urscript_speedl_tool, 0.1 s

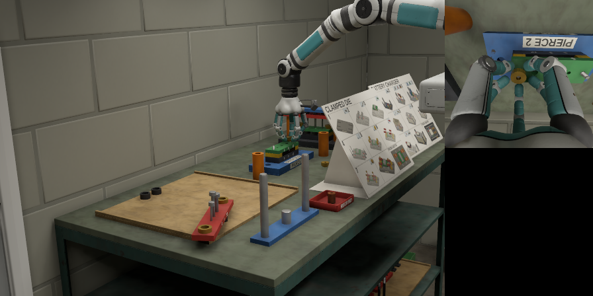R 230 453 2016, 0 100 0, -100 0 -6, 37, tips 0 -26 146, 25 -8 147, 16 21 146, -15 22 146, -25 -8 147. Base. Camera 544, -1 23 97, 100 4 0

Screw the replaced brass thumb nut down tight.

speedl(in_tool([0.004, 0.003, -0.004, 0.00, 0.02, -1.93]), a=5)
rq_move(195)
set_thumb([0.000, 0.000, 0.000])
set_index([0.000, 0.000, 0.000])
set_middle([0.000, 0.000, 0.000])
set_ring([0.000, 0.000, 0.000])
set_little([0.000, 0.000, 0.000])
set_base([0.000, 0.000, 0.00])
